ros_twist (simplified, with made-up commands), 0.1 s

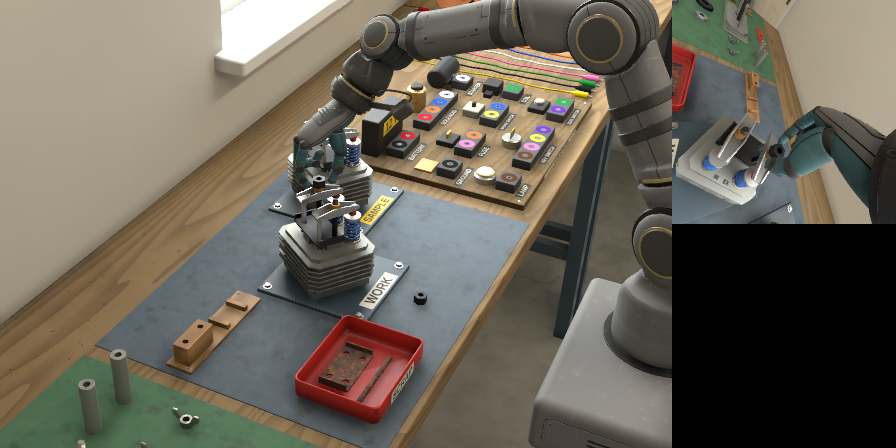R 560 -3 158, 0 -1 -100, 68 73 -1, 15, tips 13 20 105, 13 58 105, 6 37 62. Base. Camera 9 1082 887, 36 -75 -55, -90 -44 2

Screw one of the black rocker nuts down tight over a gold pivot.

twist: {linear: {x: -0.005, y: 0.001, z: -0.003}, angular: {x: 0.06, y: 0.03, z: 1.61}}
gripper: {position: 0.015}
thumb: {thumb_x: 0.000, thumb_y: 0.000, thumb_z: 0.000}
index: {index_x: 0.000, index_y: 0.000, index_z: 0.000}
middle: {middle_x: 0.000, middle_y: 0.000, middle_z: 0.000}
cmd_vel: {linear: {x: 0.000, y: 0.000}, angular: {z: 0.00}}
